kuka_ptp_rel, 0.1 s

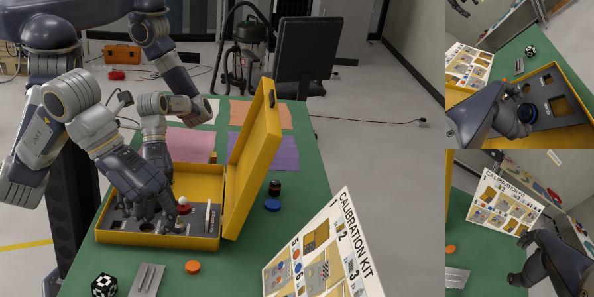R joints 65 65 -31 87 54 -103 -9, 481 -471 292, 0 0 -100, 100 0 0, 62, tips 15 8 125, 23 85 125, 6 85 125, -10 40 66, -22 39 60. L joints -3 34 -73 106 16 -81 31, 298 -154 76, 0 0 -100, -58 82 0, 58, tips 15 -10 124, 24 -83 125, 7 -83 125, -10 -40 66, -21 -39 59. Torso joints 584. Base. Camera 801 -965 771, -31 81 -50, 92 39 6

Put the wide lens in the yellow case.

R: PTP_REL {A1 -0.01, A2 0.00, A3 -0.01, A4 0.06, A5 -0.01, A6 -0.02, A7 0.05}
R: GRIP(62.0)
L: PTP_REL {A1 1.83, A2 1.14, A3 0.33, A4 3.13, A5 1.98, A6 -2.72, A7 -0.33}
